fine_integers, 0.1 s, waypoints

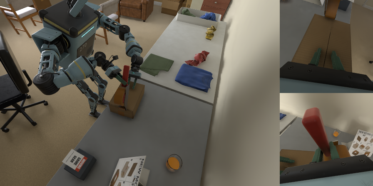R 588 -323 295, 87 -24 -42, 1 -85 52, 22. L 572 -202 119, 1 -73 -69, -100 -2 1, 34. Base. Camera 837 -845 905, -18 60 -78, 95 32 3
58764,-32280,29470,22819,3941,13384,2183,57208,-20197,11949,17658,-17222,7533,3415,0,0,0

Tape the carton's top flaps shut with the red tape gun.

58819,-29724,28800,22408,4385,13112,0,57106,-20088,10964,17691,-17425,7301,3417,21,15,1
